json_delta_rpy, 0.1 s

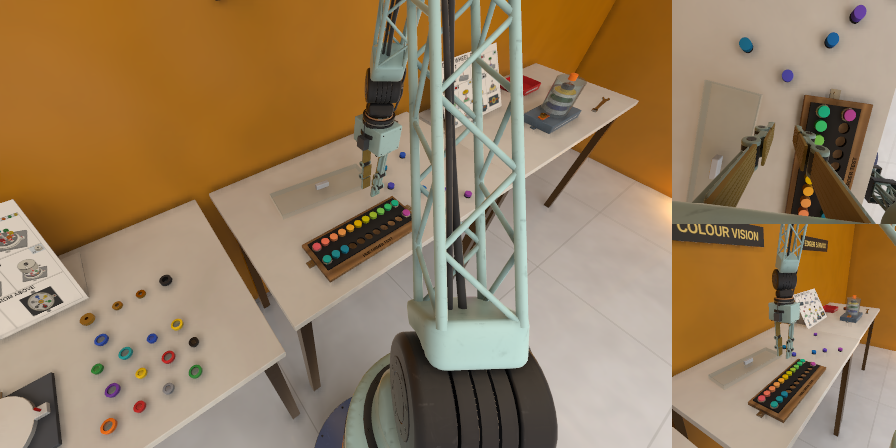R 615 -387 935, -1 2 -100, -100 0 1, 38. Camera 43 165 1645, 53 -38 -76, -58 -81 0

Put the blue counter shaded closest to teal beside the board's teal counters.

{"arm": {"position": {"x": 13.3, "y": -20.4, "z": -0.3}}}
